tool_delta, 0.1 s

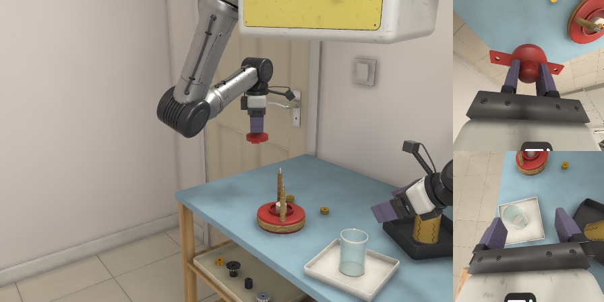R 343 432 851, -59 57 58, 70 0 72, 88. L 84 375 1281, 0 100 0, -9 0 -100, 32. Base. Camera 598, -1 33 94, 100 3 0

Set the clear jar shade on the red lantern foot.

R498462518512499492500 L500500500500500500492 B500500500
